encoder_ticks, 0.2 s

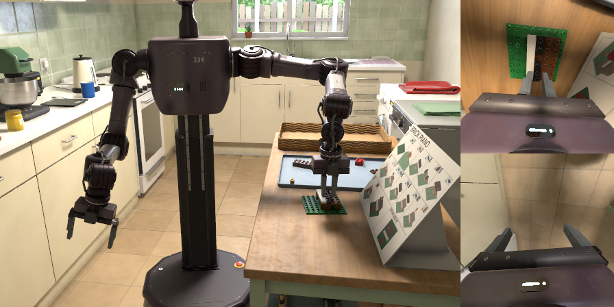R joints 17 11 -3 83 -22 -100 26, 529 -302 -16, -1 -27 -96, 8 96 -27, 110. L joints 70 74 -82 92 -79 -6 103, 440 434 59, 0 0 -100, 7 100 0, 19. Torso joints 733. Base. Camera 1653 50 623, -94 6 -33, 6 100 -2
2239,2175,2010,2988,1802,907,2341,110,2841,2889,1120,3092,1149,1982,3218,19,733,0,0,2048

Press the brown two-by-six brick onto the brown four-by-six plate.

2238,2175,2010,2989,1802,907,2341,110,2837,2927,1129,3145,1145,1981,3262,39,733,0,0,2048
